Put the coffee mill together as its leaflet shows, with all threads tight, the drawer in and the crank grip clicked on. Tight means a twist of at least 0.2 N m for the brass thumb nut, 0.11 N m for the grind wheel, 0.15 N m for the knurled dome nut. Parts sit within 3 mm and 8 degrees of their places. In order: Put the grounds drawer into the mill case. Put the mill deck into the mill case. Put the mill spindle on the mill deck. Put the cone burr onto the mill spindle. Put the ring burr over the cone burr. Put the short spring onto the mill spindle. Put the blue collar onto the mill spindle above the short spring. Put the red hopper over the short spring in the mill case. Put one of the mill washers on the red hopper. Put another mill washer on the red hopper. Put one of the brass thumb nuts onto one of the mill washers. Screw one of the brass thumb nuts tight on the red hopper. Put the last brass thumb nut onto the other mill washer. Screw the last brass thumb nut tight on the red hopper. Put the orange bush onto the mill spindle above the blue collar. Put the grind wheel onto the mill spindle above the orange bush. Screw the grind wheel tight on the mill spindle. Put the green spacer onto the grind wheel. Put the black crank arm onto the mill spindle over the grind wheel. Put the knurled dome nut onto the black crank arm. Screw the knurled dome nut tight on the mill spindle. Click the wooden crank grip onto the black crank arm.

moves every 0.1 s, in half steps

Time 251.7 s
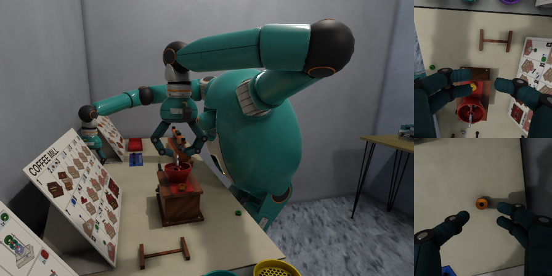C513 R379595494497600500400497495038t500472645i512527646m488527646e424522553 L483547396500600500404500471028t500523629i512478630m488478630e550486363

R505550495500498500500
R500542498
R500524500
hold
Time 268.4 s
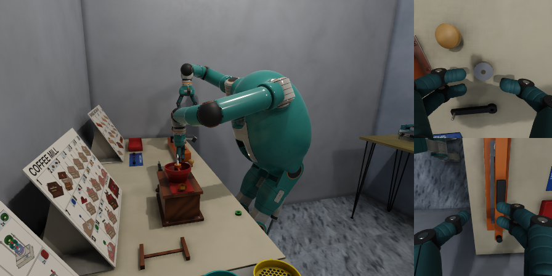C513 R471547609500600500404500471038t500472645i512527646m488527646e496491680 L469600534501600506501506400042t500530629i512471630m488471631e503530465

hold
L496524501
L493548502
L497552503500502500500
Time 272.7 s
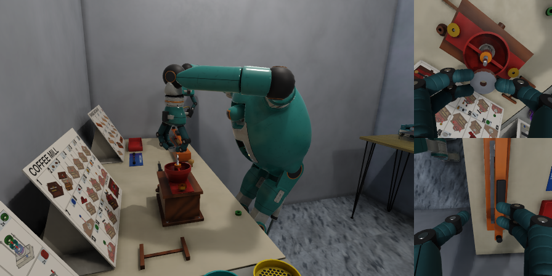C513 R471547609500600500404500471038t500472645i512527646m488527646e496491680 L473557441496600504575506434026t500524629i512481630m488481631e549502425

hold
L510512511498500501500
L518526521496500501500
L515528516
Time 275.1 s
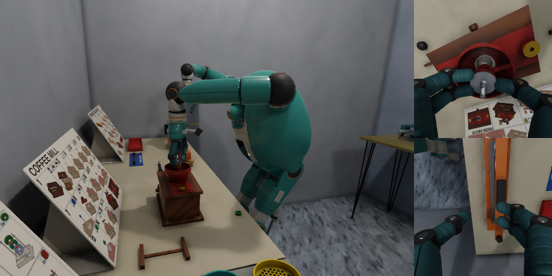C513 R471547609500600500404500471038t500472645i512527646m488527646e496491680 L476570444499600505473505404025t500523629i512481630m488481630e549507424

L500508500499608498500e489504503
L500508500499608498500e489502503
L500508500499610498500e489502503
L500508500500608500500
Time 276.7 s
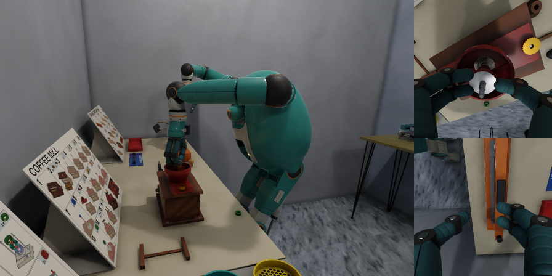C513 R471547609500600500404500471038t500472645i512527646m488527646e496491680 L476570444499600495534505594025t500523629i512480631m488481631e548507425

L500508500500608498500
L498508500500610498500
L498510500500610498500e504496499
L500510500500608498500
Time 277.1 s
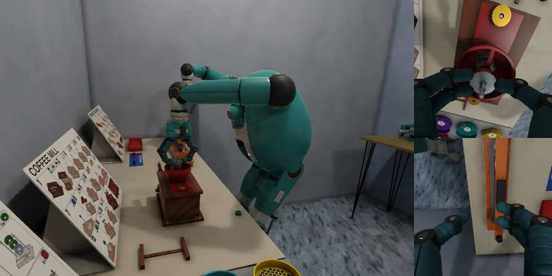C513 R471547609500600500404500471038t500472645i512527646m488527646e496491680 L476570444496600497587505549025t500523629i512480631m488481631e550507424

L500508500500600500500
L500508500500562500500
L500508502500524498500
hold
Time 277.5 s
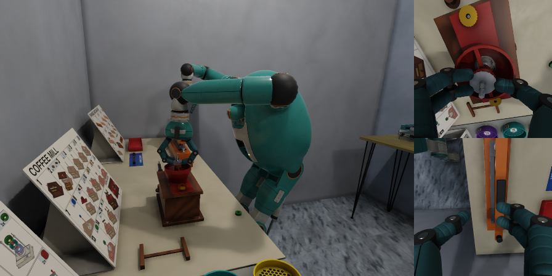C513 R471547609500600500404500471038t500472645i512527646m488527646e496491680 L476570444495600499600505493025t500523629i512480631m488481631e551507424

hold
L500510500500504500500t500484492i500514494m500514493
Lt500494498i500505498m500505498
L500510500500498500500t500501500i500499500m500499500
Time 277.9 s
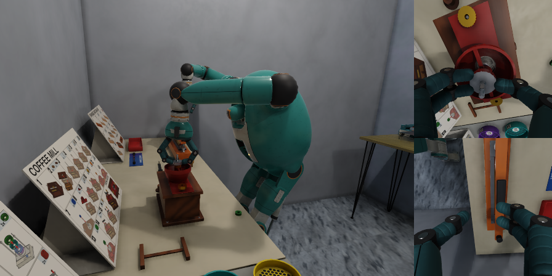C513 R471547609500600500404500471038t500472645i512527646m488527646e496491680 L476570444494600499599505491025t500523629i512480631m488481631e551507424

L500508500500484498500t500502500i500498500m500498500
L500502502502450499500t500504500i500496500m500496500
L500494502502416500500t500504500i500496500m500496500
L500494502501400502500t500506500i500493500m500493500
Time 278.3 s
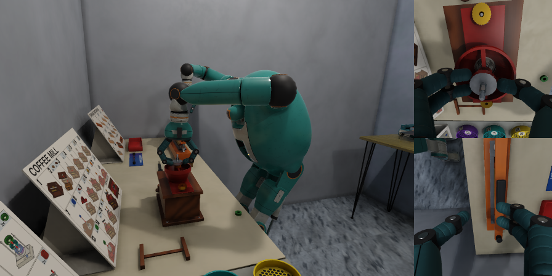C513 R471547609500600500404500471038t500472645i512527646m488527646e496491680 L476570444496600498596505527032t500527629i512477631m488477631e550507424

L500498500501394502500t500503501i500495500
L500500500500390500500t500501501
L500500500500390500500e489496503
L500500500500390500500
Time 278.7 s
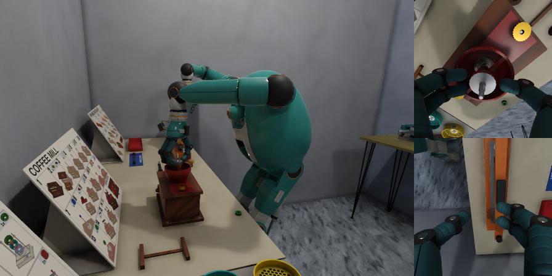C513 R471547609500600500404500471038t500472645i512527646m488527646e496491680 L476570444498600495547505588040t500530629i512472631m488472631e549507424

L500500498500392502500
L500500500500392502500
L500500500500392500500
L500502500502392500500
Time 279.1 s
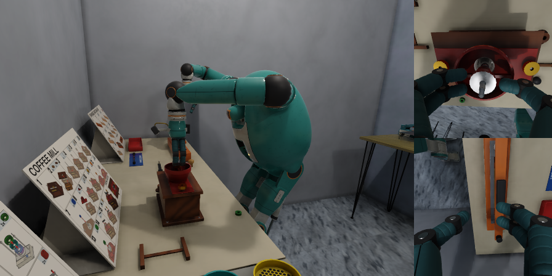C513 R471547609500600500404500471038t500472645i512527646m488527646e496491680 L476570444502600495468505595040t500529630i512472631m488472631e547508425

L500500500501392502500e493498502
L502500500500392500500
L500500500500392500500
L500502500500390500500
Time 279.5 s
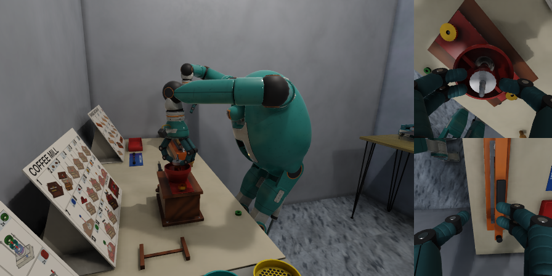C513 R471547609500600500404500471038t500472645i512527646m488527646e496491680 L476570444505600498409505542040t500529630i512472631m488472631e546508425

L500500500500390500500
L500500500500392500500e504494499
L500502500500392500500
L500500500500392500500
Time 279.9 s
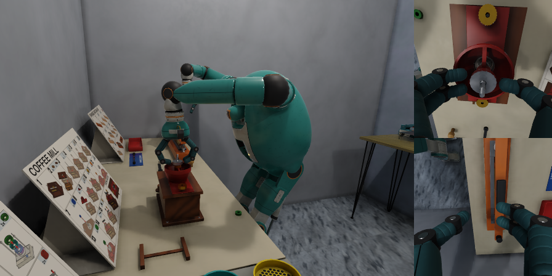C513 R471547609500600500404500471038t500472645i512527646m488527646e496491680 L476570444505600502408506462040t500529630i512472631m488472631e546507425

L500500500500390502500
L500500500500390502500
L500500500502392500500
L500500500502392500500e509490498
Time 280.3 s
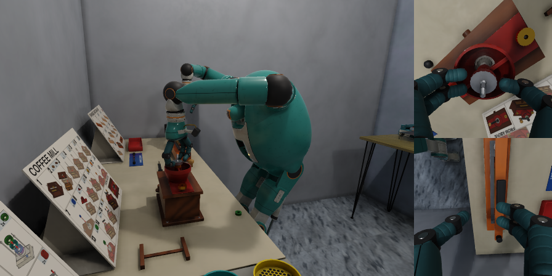C513 R471547609500600500404500471038t500472645i512527646m488527646e496491680 L476570444502600505465505407040t500529630i512472631m488472631e548507425

L500500500500392500500
L500498500500390500500
L500502500500392500500
L500500500500392502500
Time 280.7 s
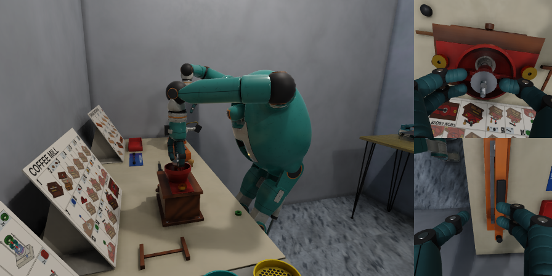C513 R471547609500600500404500471038t500472645i512527646m488527646e496491680 L476570444498600505544505410040t500529630i512472631m488472631e550506424

L500500500500400502500
L500500500502438500500
L500500500502478500500
L500500500500496500500
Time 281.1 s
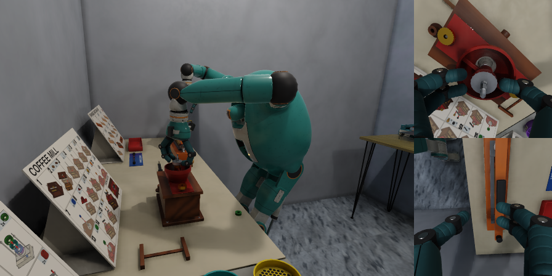C513 R471547609500600500404500471038t500472645i512527646m488527646e496491680 L476570444496600503581506441040t500529630i512472631m488472631e551505424

hold
hold
Lt500494500i500504500m500505500
Lt500493500i500505500
Li500505500m500505500
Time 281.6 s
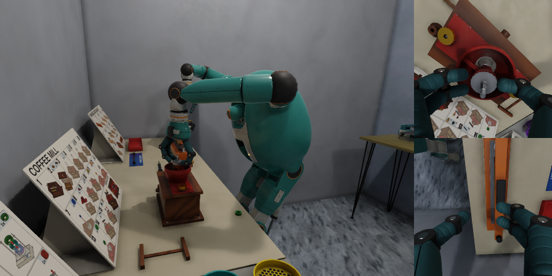C513 R471547609500600500404500471038t500472645i512527646m488527646e496491680 L476570444496600503581505441033t500525630i512475631m488475631e551505424

Lt500502500i500505500m500505500
Li500505500m500505500
Li500505500m500505500
Li500505500m500505500
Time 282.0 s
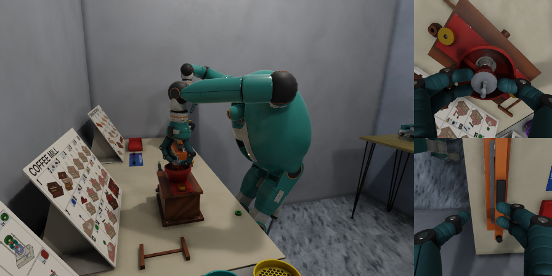C513 R471547609500600500404500471038t500472645i512527646m488527646e496491680 L476570444496600503581505441029t500527630i512481631m488480631e551505424

Li500505500m500506500
Li500505500m500500499
Lt500489496i500505497m500505497
Lt500481492i500510494m500511494
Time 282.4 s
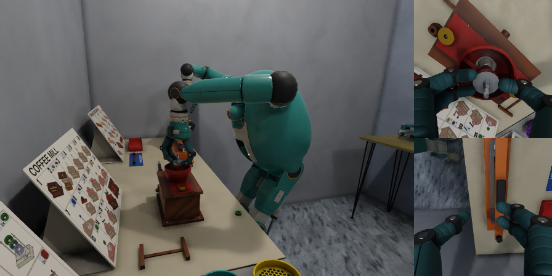C513 R471547609500600500404500471038t500472645i512527646m488527646e496491680 L476570444496600503581505441026t500527630i512484631m488483630e551505424

Lt500479490i500513492m500514493
Lm500515492
L500504500t500480489i500516490m500517491
L500508500500506500500t500479489i500517490m500518491
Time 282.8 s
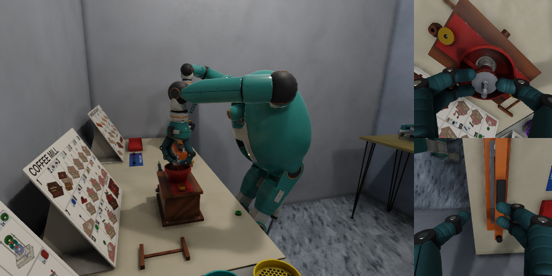C513 R471547609500600500404500471038t500472645i512527646m488527646e496491680 L476570444495600503581506441025t500525630i512483631m488482631e551505424

L500510500500544498500t500478488i500518490m500519490
L502510500500586498500i500518489
L502510500500606498500e491502502
L500510500499610498500e493498502
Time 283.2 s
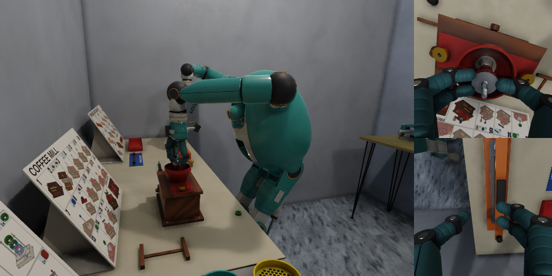C513 R471547609500600500404500471038t500472645i512527646m488527646e496491680 L476570444498600505540506409025t500525630i512483631m488482631e550506424

L500510498498612500500e487508503
L500510498500610498500e491512502
L500510498500610498500e489506503
L498510500499612498500
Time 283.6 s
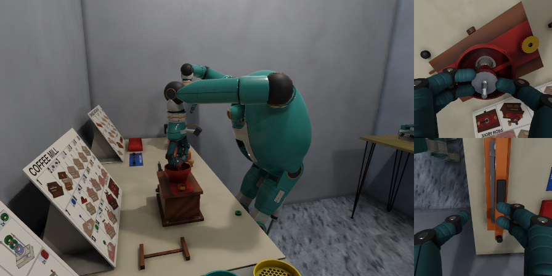C513 R471547609500600500404500471038t500472645i512527646m488527646e496491680 L476570444502600505461506408025t500525630i512483631m488482631e548506425

L498510500498612500500
L498510500500610500500
L498510500500610498500
L498510501499610498500
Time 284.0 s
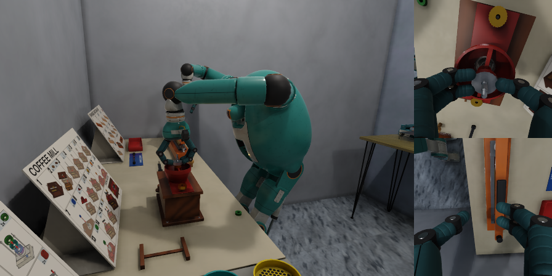C513 R471547609500600500404500471038t500472645i512527646m488527646e496491680 L476570444505600502406505466025t500525630i512483631m488482631e546507425

L498510501498610500500
L498510501500610500500
L498510501500610500500
L498510501498610500500
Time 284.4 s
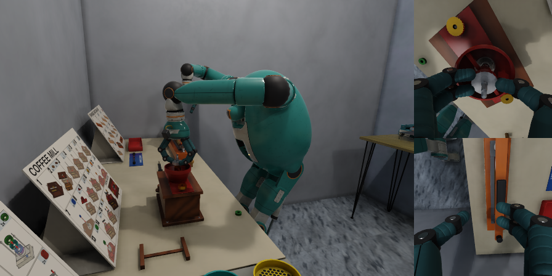C513 R471547609500600500404500471038t500472645i512527646m488527646e496491680 L476570444504600498411505545025t500525630i512483631m488482631e546508425

L497510503499610498500e500496500
L497510503500610498500
L497508503500612498500
L500508502500612500500
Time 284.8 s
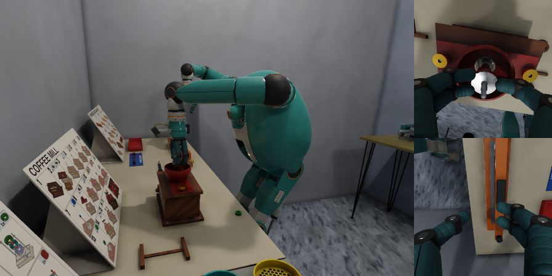C513 R471547609500600500404500471038t500472645i512527646m488527646e496491680 L476570444502600495472505596025t500524629i512483631m488482631e547507425

L500510502500610500500
L499510504500610500500
L499508504500610498500
L500508502500612498500
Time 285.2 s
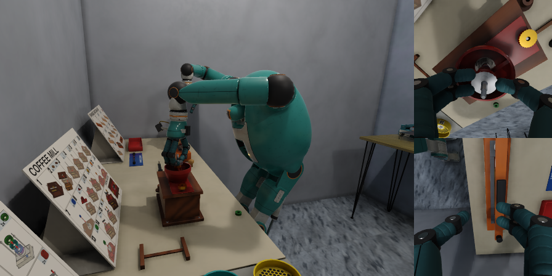C513 R471547609500600500404500471038t500472645i512527646m488527646e496491680 L476570444497600496551505586025t500524629i512483631m488482631e549507424

L500510502500610500500i500519488e511496497
L500510502500610500500
L500510502499610498500
L500510500500604498500
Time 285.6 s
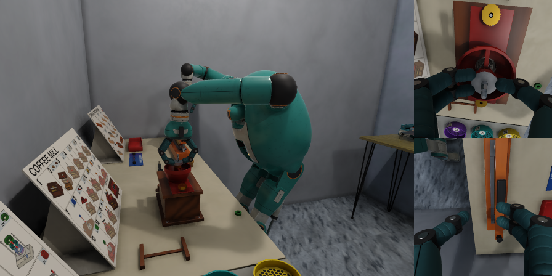C513 R471547609500600500404500471038t500472645i512527646m488527646e496491680 L475570444495600498597506522025t500525629i512483631m488482631e551507424

L500508500500566498500
L502508500500524500500
hold
hold
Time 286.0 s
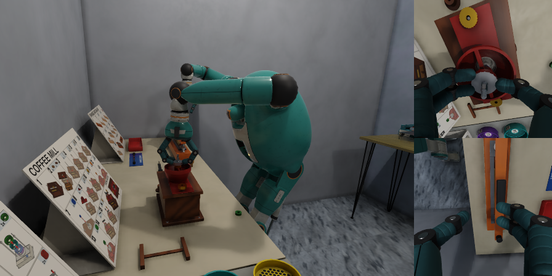C513 R471547609500600500404500471038t500472645i512527646m488527646e496491680 L476570444494600500600506493025t500525629i512483631m488482631e551507424

L500508500500504498500t500483492i500515491m500515493
Lt500494498i500506498m500505498
L500508500500498500500t500501500i500499500m500499500
L500508500500484500500t500502500i500498500m500498500
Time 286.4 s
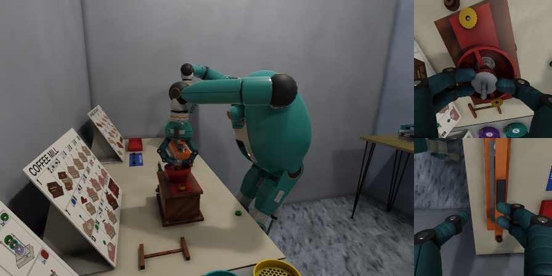C513 R471547609500600500404500471038t500472645i512527646m488527646e496491680 L475570444494600500600506492026t500525629i512482631m488482631e551507424

L500504500502450500500t500504500i500496500m500496500
L500498500502416500500t500504500i500496500m500496500
L500496500500398500500t500506500i500490500m500492500
L500498500500394500500t500502500i500492500e491492504
